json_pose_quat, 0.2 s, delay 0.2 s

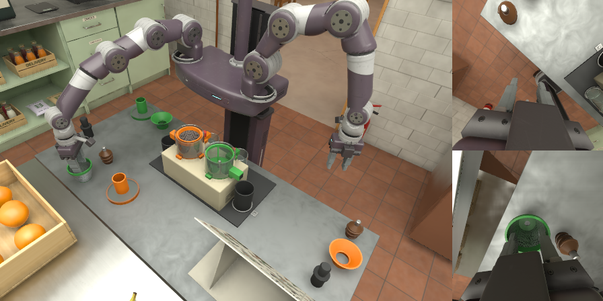R 601 -228 78, -1 1 -100, -72 -70 0, 44. L 15 525 198, 0 1 -100, 58 -82 -1, 42. Base. Camera 813 687 903, -56 -47 -68, -67 74 4
{"right": {"position": [0.601, -0.228, 0.078], "rotation": [0.002, -0.921, 0.390, 0.006], "gripper": 0.044}, "left": {"position": [0.015, 0.525, 0.198], "rotation": [0.003, -0.953, -0.302, -0.002], "gripper": 0.042}, "base": [0.000, 0.000, 0.000]}

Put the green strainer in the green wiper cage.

{"right": {"position": [0.601, -0.228, 0.076], "rotation": [0.001, -0.921, 0.390, 0.007], "gripper": 0.065}, "left": {"position": [0.014, 0.525, 0.198]}}
